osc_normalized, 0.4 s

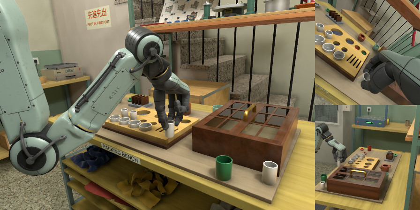R 391 -218 112, 0 0 -100, 99 -11 0, 23, tips 20 32 148, 31 75 150, 8 74 150, -13 48 75. Base. Camera -151 -499 351, 82 49 -29, 50 -87 -5

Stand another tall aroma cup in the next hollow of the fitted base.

[0.217, 0.337, 0.043, -0.004, -0.008, -0.264, 0.86, 0.001, 0.017, -0.003, 0.001, -0.015, -0.007, 0.000, 0.000, 0.000, 0.000, 0.006, -0.016, 0.000, 0.000, 0.000]
